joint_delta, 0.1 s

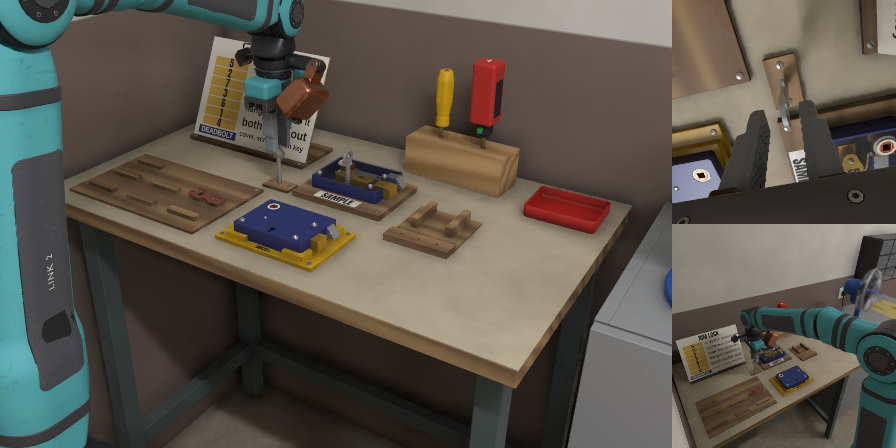R joints 0 3 106 0 70 99, 671 -1 81, 0 0 -100, 99 -16 0, 24. Camera -406 -599 582, 80 36 -47, 41 -91 0

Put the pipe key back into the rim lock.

R499504512500484501500
